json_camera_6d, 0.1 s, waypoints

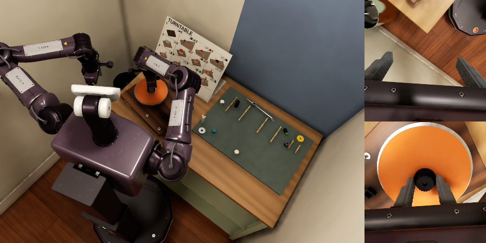R -163 -176 1415, -7 46 88, -21 -87 44, 37. L -412 -183 1321, -6 47 88, -4 88 -47, 110. Base. Camera 1293, 6 -47 -88
{"right": {"position": [-0.163, -0.176, 1.415], "rotation": [-0.976, 0.156, -0.154, -0.209, -0.872, 0.442], "gripper": 0.037}, "left": {"position": [-0.412, -0.183, 1.321], "rotation": [0.998, 0.061, 0.033, -0.038, 0.882, -0.469], "gripper": 0.110}, "base": [0.000, 0.000, 0.000]}

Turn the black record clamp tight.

{"right": {"position": [-0.163, -0.176, 1.415], "rotation": [-0.450, 0.773, -0.447, -0.891, -0.424, 0.163], "gripper": 0.037}, "left": {"position": [-0.412, -0.183, 1.322], "rotation": [0.998, 0.060, 0.032, -0.038, 0.882, -0.469], "gripper": 0.110}, "base": [0.000, 0.000, 0.000]}
